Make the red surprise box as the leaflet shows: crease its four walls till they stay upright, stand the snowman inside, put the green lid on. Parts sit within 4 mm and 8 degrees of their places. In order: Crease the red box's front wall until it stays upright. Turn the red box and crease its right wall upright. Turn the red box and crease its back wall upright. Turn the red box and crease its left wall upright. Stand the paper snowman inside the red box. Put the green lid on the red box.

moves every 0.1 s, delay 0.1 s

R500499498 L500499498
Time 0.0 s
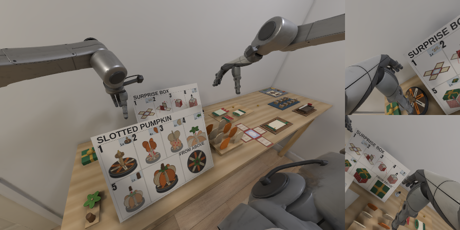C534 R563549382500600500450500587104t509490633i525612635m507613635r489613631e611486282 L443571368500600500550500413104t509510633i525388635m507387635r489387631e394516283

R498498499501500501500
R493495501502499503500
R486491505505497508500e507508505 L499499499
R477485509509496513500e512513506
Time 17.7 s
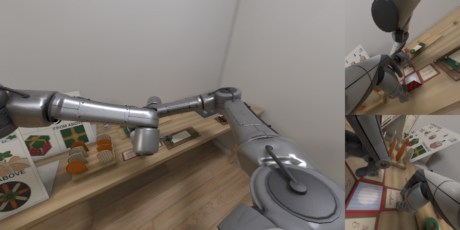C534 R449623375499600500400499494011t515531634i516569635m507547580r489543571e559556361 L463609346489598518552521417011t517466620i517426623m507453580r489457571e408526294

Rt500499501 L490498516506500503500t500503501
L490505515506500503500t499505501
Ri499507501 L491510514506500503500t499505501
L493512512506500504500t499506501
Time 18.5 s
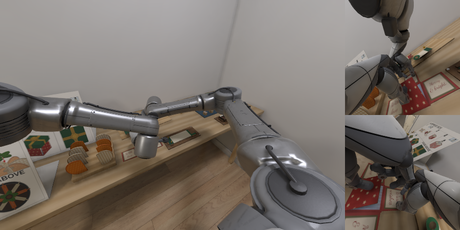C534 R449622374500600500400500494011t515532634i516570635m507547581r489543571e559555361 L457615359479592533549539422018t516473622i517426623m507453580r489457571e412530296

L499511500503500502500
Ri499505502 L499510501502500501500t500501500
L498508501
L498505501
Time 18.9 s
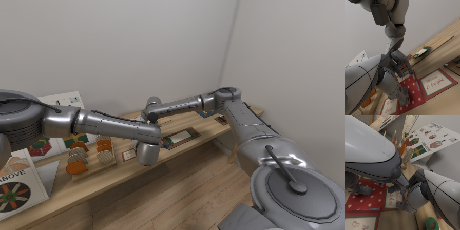C534 R449623374500600500400500494011t515532634i516571635m507547581r489543571e559556361 L457620360477590537548544424019t516474622i517426623m507453580r489457571e414535298

R501508498t499497500 L499503500
Ri499506501 L499501500
hold
Lt500499500
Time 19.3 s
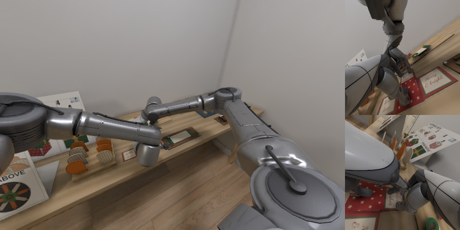C534 R449623374499600500400499494012t515531634i516570636m507547580r489543571e559556361 L456622360477590537548544424019t516474622i517426623m507453580r489457571e414537298

Ri499507500
hold
hold
hold
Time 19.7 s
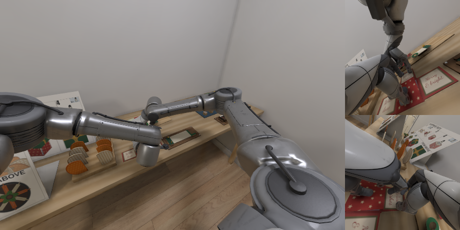C534 R449623374499600500400499494012t515531634i516571635m507547581r489543571e559556361 L456622360477590537548544424019t516474622i517426623m507453580r489457571e414537298

Rt500503500i501498500m500500499
Rt501510498i502490498m500500497r500500497 Lt500499500
Rt502517495i503483495m500500496
Rt502518495i503483495r500500497
R499507498500500500500t499497501i498508502m500500502r500500502
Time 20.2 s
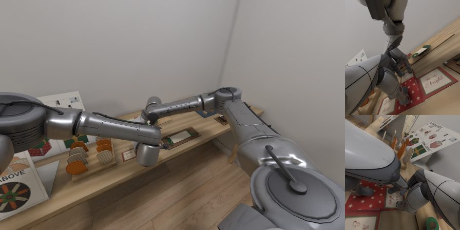C534 R449623374500600500400500495005t516533634i518563633m507547578r489544569e559556361 L456622360477590537548544424018t516473622i517426623m507453580r489457571e414537298

Rt498489503
Rt497485504
Rt497485504i498511503
Rt497484503i498511503
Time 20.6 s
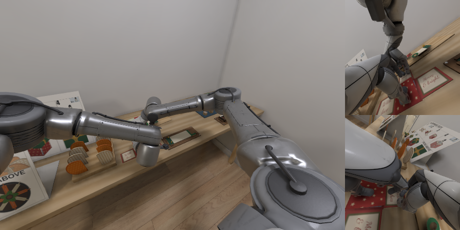C534 R449623374500600500400500494000t517539632i517563633m507547580r489543571e559556361 L456622360477590537548544424018t516473622i517426623m507453580r489457571e414536298

Rt497483503i498511503 Lt500501500
Rt497483502i498511502
R502507499t497485502i498511502
Rt497486502i498511502
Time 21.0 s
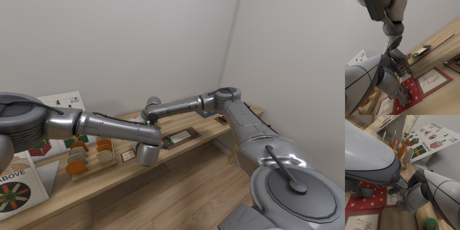C534 R449623374500600500400500495008t516533634i517567635m507547580r489544571e559556361 L456622360477590538548544424018t516473622i517426623m507453580r489457571e414537298

Ri499511502
hold
Ri499510501
Rt499493501
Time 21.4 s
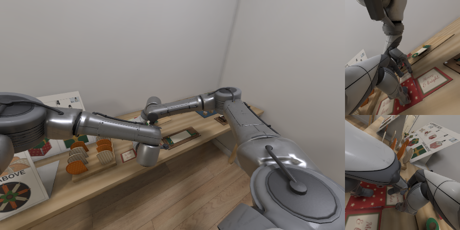C534 R449623374500600500400500495020t514523635i517571636m507547580r489544571e559556361 L456622360477590537548544424018t516473622i517426623m507453580r489457571e414537298

Rt501507499 L501495497499500499500
Rt502510499 L502486494497500498500
Rt502512498 L504480489494500496500
Rt502510498i498507501 L506480485491499494500
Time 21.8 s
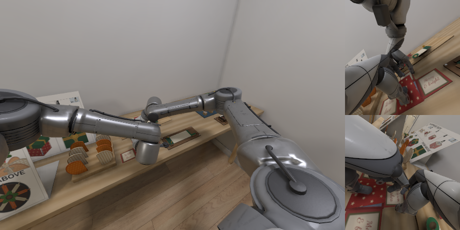C534 R449623374499600500400499494017t515527635i516572635m507547580r489544571e559556361 L457618358478591535549541423018t516473622i517426623m507453580r489457571e413534298

Rt501505499i498506502 L504484482487498492500
L500489481484497490500
L497494483484497489500
L496497486486497490500
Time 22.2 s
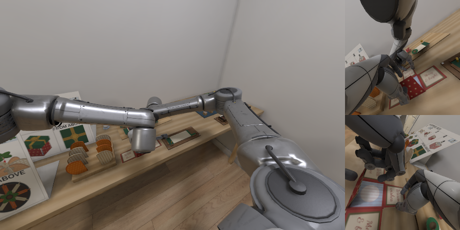C534 R449623374498600500400498494014t515529635i516571636m507547580r489544571e559556361 L459613350489598516555519419018t516473622i517426623m507453580r489457571e407529294

Rt501505499i499506501 L497498491491498493500
Ri498506501 L499500495
L499500498498500499500
Rt501506499i498505501
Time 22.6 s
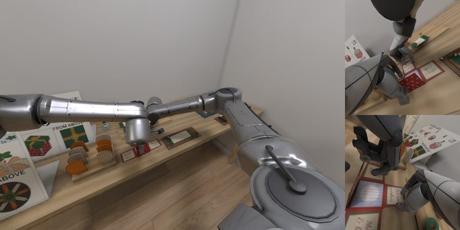C534 R449623374498600500400498494014t515529635i516571636m507547580r489544571e559556361 L458612346497600505558506419018t516473622i517426623m507453580r489457571e401529291

L499500500500500500500
hold
R500506499t501505499i499506501 Lt500498500i500501500
R501494499t500501499i499510501 L498499499500497500500t501495500i501505500
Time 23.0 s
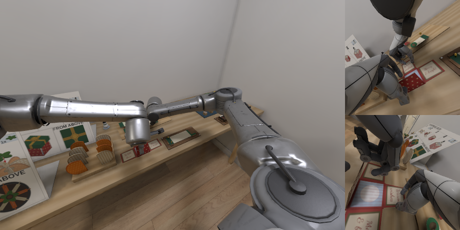C534 R449623374499600500400499494014t515529635i516571636m507547580r489544571e559556361 L458612346497600505558506418018t516473622i517426623m507453580r489457571e401529291

R503481499500501499500t500497498i499515500 L496499498500495500500
R512472498500504503500t498489499i500512499e519485497 L497499498500496500500t501495500i500505500
R525471497500507506500t498485500i501507499e535487493 Lt501495500i500505500
R539472498500509510500t498485501i501505500e553488486 L501499498t501495500i500505500
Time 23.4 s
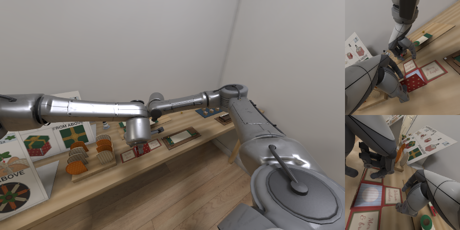C534 R453615373496600500400496498025t514525633i515586636m507547580r489544571e564552359 L458613346497600504562505421010t517468622i518431624m507453580r489457571e402529291

R547474499499511513500t498487501i501506500 Lt501495500i501505500
R551474498498512514500t498488500i500509500 L500500498t501495500i501505500
R551474498498513514500t498488500i500511500 Lt501495500i501505500
R550476498499514515500t498488500i500511500 L500500497t501495500i500505500
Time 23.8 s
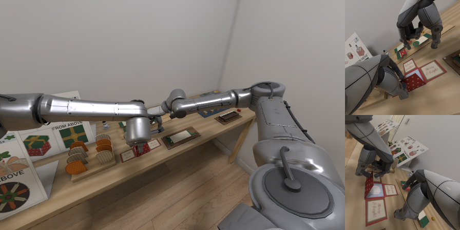C534 R472603373478597501404478514046t512509634i516594636m507547580r489544571e589547351 L458612345497600504562505421001t518462622i519436624m507453580r489457571e401529291

R548478499499514516500t498489500i500511500 Lt501495500i500505500
R537485499499513515500t498489500i500510499 L500500498t501495500i500505500
R525493499498512513500t498491499i500509498e528514475 Lt501496500i501505500
R519498499498511513500e525524478 Lt500497499i501504498m500500499
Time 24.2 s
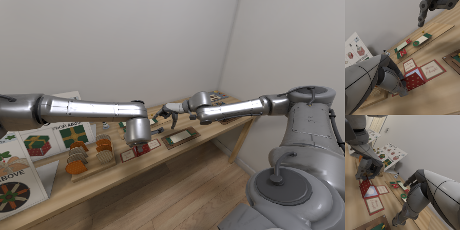C534 R489595374458590507416458533068t509494634i516608635m507547580r489544571e611545335 L458612345497600504562505421000t518457622i519441624m507453580r489457571e401529291

R517499499499510513500 L499501499t501493497i502507496m500500497r500500497
R516504499499512514500 Lt501489495i502511493m500500496
R514506501499514516500e515573473 Lt501489495r500500497
R513508503499515517500e509581469 Lt501489495m500500497r500500497
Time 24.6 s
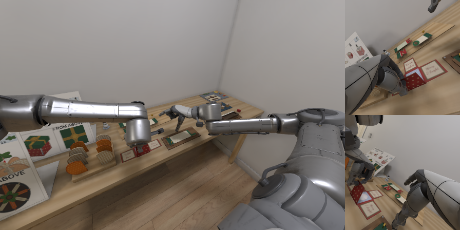C534 R495595374443581514432444547074t509490633i516612634m507547580r489544571e621560325 L458613345497600504562505421000t519455622i520443623m507453577r489456569e401530291

R511508503499515517500e500583466 Lt501489496m500500497r500500497
R509509502499514516500e492582464 Lt501489496m500500497r500500497
R507507501500511512500e489562471 Lt501489496m500500497r500499497
R503504501500506506500
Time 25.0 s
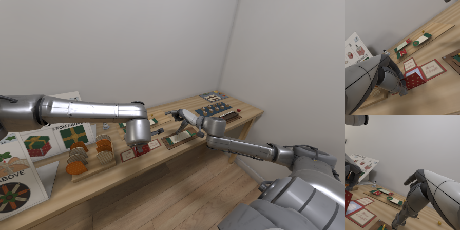C534 R499598375430566525457432559074t509490633i516612634m507547580r489544571e623592311 L457613345497600504562505421000t519455622i520443623m507453574r489456565e401529291

Lt501489496m500500497r500499497
hold
Lt501489496m500500497r500499498
hold
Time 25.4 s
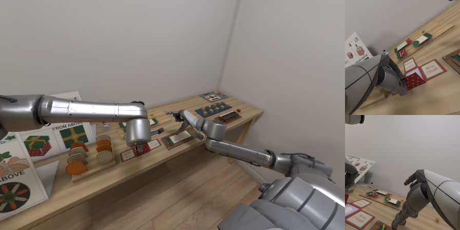C534 R499598376429564528461431560074t509490633i516612634m507547580r489544571e621600307 L457613345497600504562505421000t519455622i520443623m507453571r489455562e401529291

Re503489505 Lt501489495m500499498r500499499
Re506479509
Re506476510
Re505479509
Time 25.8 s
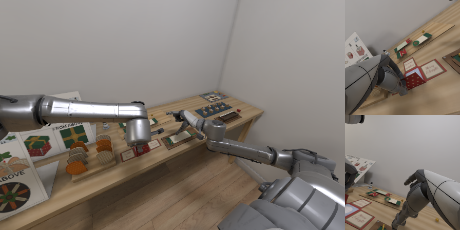C534 R499599376429564528461430560074t509490633i516612634m507547580r489544571e622596309 L457613345497600504562505421000t519455622i520443623m507452568r489454561e401530291

Re505478509
Re503477510
Re503476510
Re503475510
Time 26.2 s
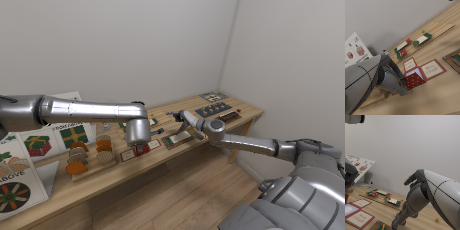C534 R499599376429564528461430560074t509490633i516612634m507547580r489544571e624586312 L457613345497600504562505421000t519455622i520443623m507452568r489454561e401530291

Re501473511
Re500469512
Re499475510
hold
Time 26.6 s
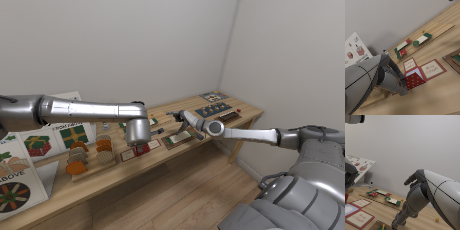C534 R499598376429564528461430560074t509490633i516612634m507547580r489544571e625574317 L457613345497600504562505421000t519455622i520443623m507452568r489454561e401530291

hold
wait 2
R500499498
hold
hold
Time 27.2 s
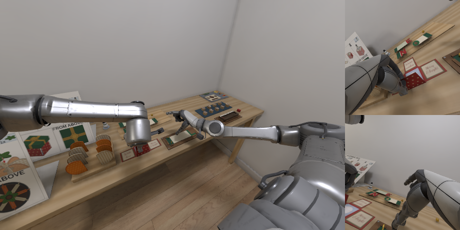C534 R499598376428564528461431560074t509490633i516612634m507547580r489544571e625570318 L457613345497600504562505421000t519455622i520443623m507452568r489454561e401529291

hold
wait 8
L500489499
R499499498 L499478499500502500500
R497502494e498505501 L498470499501508500500
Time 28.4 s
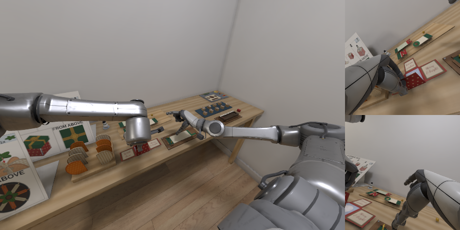C534 R499598376428564528461431560074t509490633i516612634m507547580r489544571e625570318 L457610345497600504561505421000t519455622i520443623m507452568r489454561e401528291

R493504487e497507502 L496468498501515500500
R485505476e494504507 L493470499502523500500
R478505466e491503512 L491475500502529500500
R474504460 L490485501503532500500
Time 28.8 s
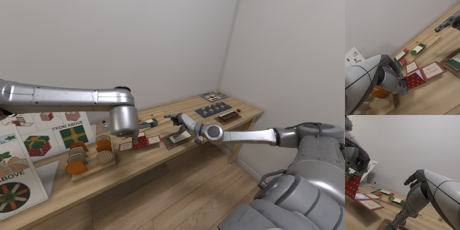C534 R495601369428564528461430560074t509490633i516612634m507547580r489544571e624572319 L455598345498600507539507408000t519455622i520443623m507452568r489454561e394521284

R474504459 L491494502504533500500
R479503466 L492499501505527500500
R485502476 L494500500504519499500
R493500487 L498501499502510499500
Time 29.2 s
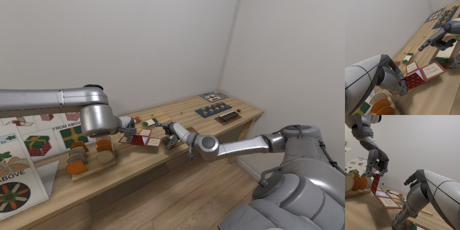C534 R486602354429564528461430560074t509490633i516612634m507547580r489544571e619578324 L453595347501599513498513401000t519455622i520443623m507452568r489454561e381521274

L499500500
L500500499501500499500
hold
R499499499
